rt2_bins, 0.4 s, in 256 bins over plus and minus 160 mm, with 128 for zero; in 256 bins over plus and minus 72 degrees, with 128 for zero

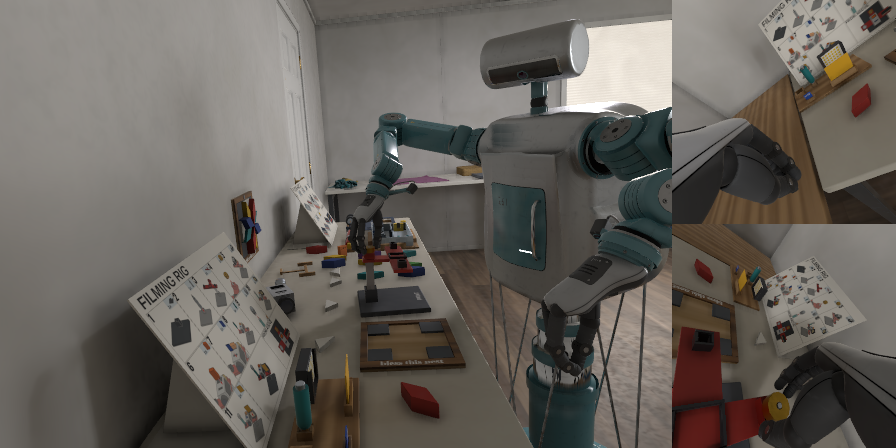R 460 -171 163, 1 -1 -100, 88 48 1, 39, tips 15 19 124, 23 74 126, 6 74 125. L 407 482 154, 0 0 -100, -100 -1 0, 0, tips 14 -44 124, 24 -51 125, 6 -53 125. Base. Camera 797 906 454, -22 -96 -19, -97 24 -8

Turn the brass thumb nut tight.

0 129 127 128 127 128 174 150 128 128 128 128 128 128 128 128 128 128 128 128 128 128 128 255 128 128 128 128 128 128 128 128 128 128 128 128
